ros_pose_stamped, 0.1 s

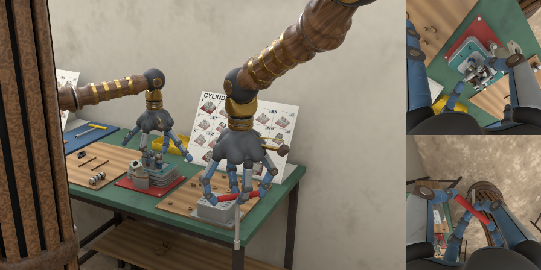R 314 -352 239, 0 0 -100, -91 42 0, 103, tips 0 -61 178, 14 -1 178, 0 61 178, -13 0 178. L 491 245 101, 0 0 -100, -94 -35 0, 75, tips 0 48 179, 143 0 160, 0 -47 179, -146 0 157. Base. Camera -438 -1083 807, 61 70 -36, 75 -66 0
right_pose: {position: {x: 0.3142, y: -0.3524, z: 0.2385}, orientation: {x: 0.538, y: -0.843, z: -0.001, w: 0.001}}
right_gripper: {position: 0.1029}
right_thumb: {thumb_x: 0.0000, thumb_y: -0.0612, thumb_z: 0.1779}
right_index: {index_x: 0.0144, index_y: -0.0006, index_z: 0.1778}
right_middle: {middle_x: 0.0001, middle_y: 0.0613, middle_z: 0.1777}
right_ring: {ring_x: -0.0133, ring_y: -0.0003, ring_z: 0.1778}
left_pose: {position: {x: 0.4911, y: 0.2447, z: 0.1012}, orientation: {x: 0.820, y: -0.572, z: -0.001, w: 0.001}}
left_gripper: {position: 0.0754}
left_thumb: {thumb_x: 0.0000, thumb_y: 0.0476, thumb_z: 0.1787}
left_index: {index_x: 0.1431, index_y: 0.0001, index_z: 0.1602}
left_middle: {middle_x: 0.0002, middle_y: -0.0473, middle_z: 0.1787}
left_ring: {ring_x: -0.1459, ring_y: 0.0000, ring_z: 0.1573}
base: {forward: 0.0000, left: 0.0000, turn_left: 0.000}

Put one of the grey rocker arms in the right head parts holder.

right_pose: {position: {x: 0.3141, y: -0.3523, z: 0.2391}, orientation: {x: 0.538, y: -0.843, z: -0.001, w: 0.001}}
right_gripper: {position: 0.0882}
right_thumb: {thumb_x: 0.0010, thumb_y: -0.0322, thumb_z: 0.1699}
right_index: {index_x: -0.0207, index_y: -0.0005, index_z: 0.1508}
right_middle: {middle_x: 0.0028, middle_y: 0.0204, middle_z: 0.1628}
right_ring: {ring_x: 0.0177, ring_y: -0.0001, ring_z: 0.1541}
left_pose: {position: {x: 0.4910, y: 0.2448, z: 0.0982}, orientation: {x: 0.820, y: -0.572, z: 0.000, w: 0.000}}
left_gripper: {position: 0.0758}
left_index: {index_x: 0.1471, index_y: 0.0001, index_z: 0.1562}
left_middle: {middle_x: 0.0002, middle_y: -0.0481, middle_z: 0.1783}
left_ring: {ring_x: -0.1458, ring_y: 0.0007, ring_z: 0.1574}
base: {forward: -0.0002, left: 0.0000, turn_left: 0.000}
